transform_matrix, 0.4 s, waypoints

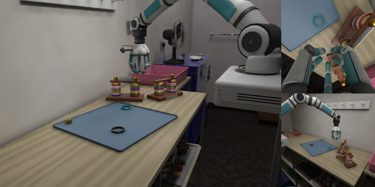R 655 -264 193, -1 0 -100, -9 -100 0, 35, tips 0 -25 146, 24 -8 146, 15 21 147, -15 21 146, -24 -8 147. Base. Camera 36 965 443, 43 -86 -27, -89 -45 0
matrix: 0.996 -0.090 -0.006 0.655 -0.090 -0.996 -0.003 -0.264 -0.005 0.003 -1.000 0.193; gripper: 0.035; thumb: 0.000 -0.025 0.146; index: 0.024 -0.008 0.146; middle: 0.015 0.021 0.147; ring: -0.015 0.021 0.146; little: -0.024 -0.008 0.147
base: 0.000 0.000 0.000

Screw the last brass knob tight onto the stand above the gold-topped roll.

matrix: 0.939 0.345 0.008 0.698 0.345 -0.939 -0.001 -0.150 0.007 0.003 -1.000 0.186; gripper: 0.036; thumb: 0.000 -0.026 0.146; index: 0.025 -0.008 0.147; ring: -0.015 0.021 0.147
